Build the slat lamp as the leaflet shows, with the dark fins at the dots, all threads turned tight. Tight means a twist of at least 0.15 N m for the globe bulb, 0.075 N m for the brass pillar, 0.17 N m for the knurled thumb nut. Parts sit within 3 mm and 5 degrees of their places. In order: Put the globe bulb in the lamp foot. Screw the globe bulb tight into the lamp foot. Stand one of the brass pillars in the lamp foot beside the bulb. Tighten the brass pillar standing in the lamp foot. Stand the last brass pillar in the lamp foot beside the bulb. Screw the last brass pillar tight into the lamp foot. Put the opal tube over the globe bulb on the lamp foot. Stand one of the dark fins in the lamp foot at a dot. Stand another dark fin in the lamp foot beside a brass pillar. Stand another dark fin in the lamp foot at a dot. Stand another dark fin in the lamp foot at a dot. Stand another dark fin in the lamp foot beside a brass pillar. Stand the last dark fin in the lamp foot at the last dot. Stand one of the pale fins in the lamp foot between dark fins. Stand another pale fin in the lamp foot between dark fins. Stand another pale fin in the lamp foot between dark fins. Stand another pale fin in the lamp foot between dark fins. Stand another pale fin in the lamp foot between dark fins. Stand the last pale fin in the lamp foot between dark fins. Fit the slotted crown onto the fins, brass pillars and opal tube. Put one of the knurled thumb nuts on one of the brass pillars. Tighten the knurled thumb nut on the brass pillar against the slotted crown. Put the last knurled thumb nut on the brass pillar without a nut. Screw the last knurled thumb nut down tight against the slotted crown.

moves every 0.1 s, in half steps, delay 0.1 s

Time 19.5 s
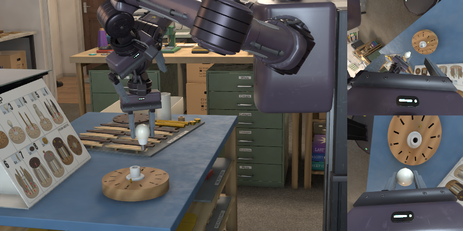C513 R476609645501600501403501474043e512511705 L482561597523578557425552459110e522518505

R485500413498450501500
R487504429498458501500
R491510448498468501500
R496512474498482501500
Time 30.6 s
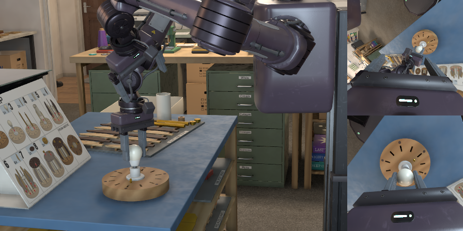C513 R471617626500600500422500437043e510503676 L482561597523578558425552459110e522518505

R503500503500614500500
R503500503500614500500
R503500503500614500500
R503500503498616501500
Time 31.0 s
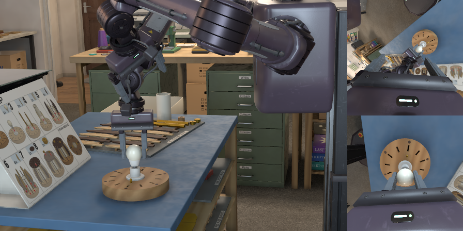C513 R471617626500600500401500512043e507509681 L482561597523578558425552459110e522518505

R503500503498616501500
R503500503499614498500
R503500503499614498500
R503500503500614500500e494530508
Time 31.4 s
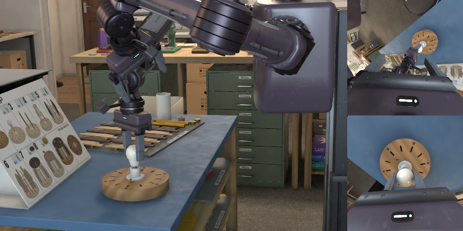C513 R471617626500600500445500584043e505517686 L482561597523578558425552459110e522518505

R503500503500614500500
R503500503498614501500e497514505
R505500503498614501500e499500498
R505500503500614500500e499502496
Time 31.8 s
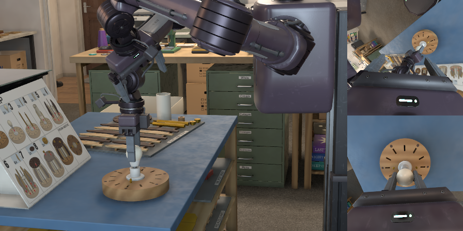C513 R471617626500600500530500596043e504522688 L482561597523578558425552459110e522518505

R503500503500612500500e499504496
R503500503498612501500e499504498
R503500503498614501500e499502498
R503500503500614500500e499502496
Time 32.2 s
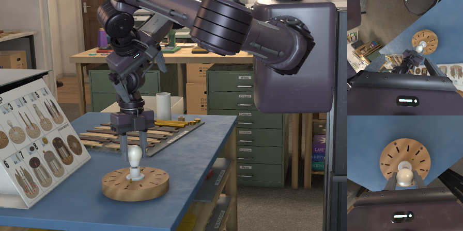C513 R471617626500600500592500539043e504522688 L482561597523578558425552459110e522518505

R503500503500612500500e499502496
R503500503500612500500e499502498
R503500503500614500500e499504496
R503500503500614500500e499502496
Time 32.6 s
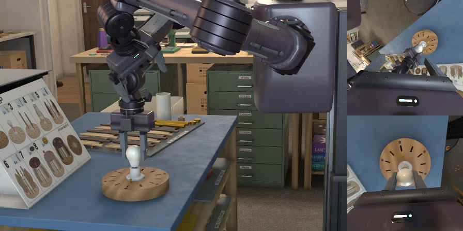C513 R471618626500600500589500455043e504522688 L482561597523578558425552459110e522518505

R503500503500614500500e498508501
R503500503500606500510
R503500503500564500500
R503500503500522500500
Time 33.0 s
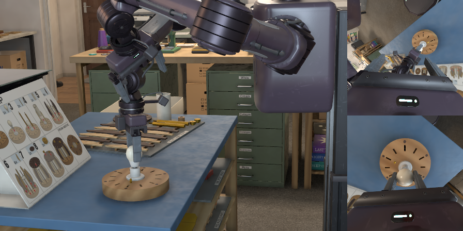C513 R471618626500600500524500403043e504525688 L482561597523578558425552459110e522518505

hold
hold
hold
hold
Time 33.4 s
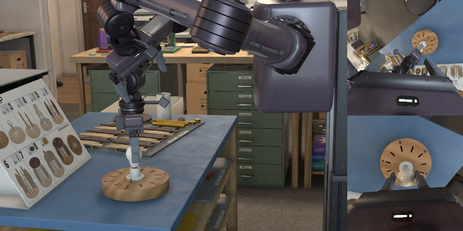C513 R471618626500600500515500401053e504526689 L482561597523578557425552459110e522518505

hold
hold
hold
R502498501498452501500e502484493
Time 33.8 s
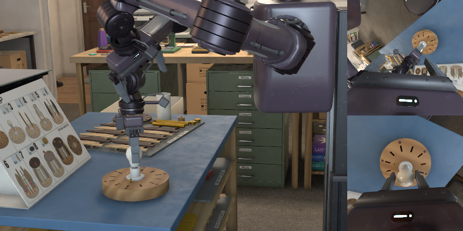C513 R471618626500600500515500401053e503526689 L482561597523578558425552459110e522518505

R502498501498402501500
R502498501500388500500
R502498501501388502500e505466482
R501498502501386502500
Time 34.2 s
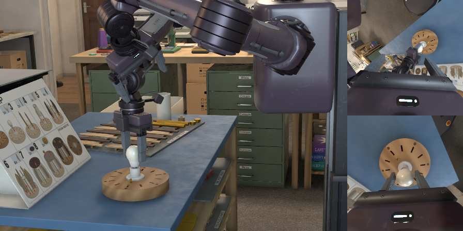C513 R471618626500600500574499433053e504521687 L482561597523578558425552459110e522518505

R502498501500386500500
R502498501500386500500
R503498503500388500500e508468477
R502498501501388502500
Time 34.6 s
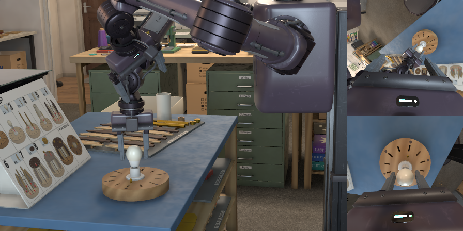C513 R471618626500600500599500515053e506514684 L482561597523578558425552459110e522518505

R502498501501386502500
R504498501500386500500e513470473
R502498501498388501500
R502498501498388501500e505488488
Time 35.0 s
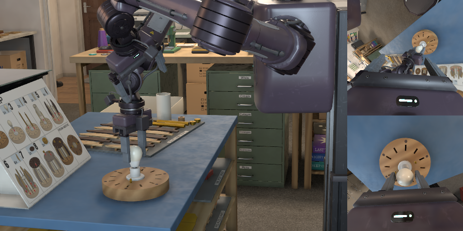C513 R471618626500600500552500585053e508506678 L482561597523578558425552459110e522518505

R503498503500386500500e499502496
R503500503500386500500e497506497
R502500501501388502500e498504499
R502498501501388502500e500500494
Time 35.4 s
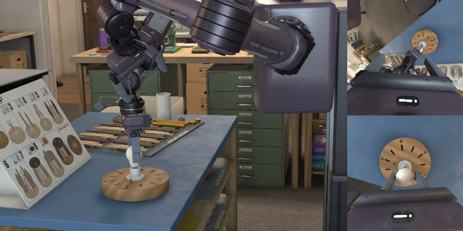C513 R471618626500600500468500595053e509504677 L482561597523578558425552459110e522518505

R502498501500386500500e500500494
R502498501500386500500e498504499
R502498501500388500500e496506501
R502500501500388500500e499504498
